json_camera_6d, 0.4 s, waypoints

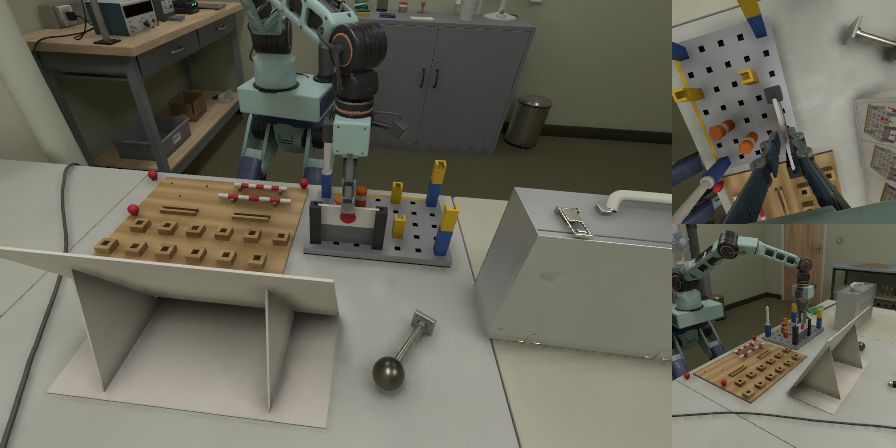R 24 -47 694, -3 78 63, -10 62 -78, 16. Base. Camera 533, 3 -78 -63
{"arm": {"position": [0.024, -0.047, 0.694], "rotation": [0.994, 0.088, -0.060, -0.102, 0.621, -0.777], "gripper": 0.016}, "base": [0.000, 0.000, 0.000]}

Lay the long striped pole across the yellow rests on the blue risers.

{"arm": {"position": [-0.035, -0.097, 0.705], "rotation": [0.993, 0.095, -0.065, -0.110, 0.618, -0.778], "gripper": 0.016}, "base": [0.000, 0.000, 0.000]}
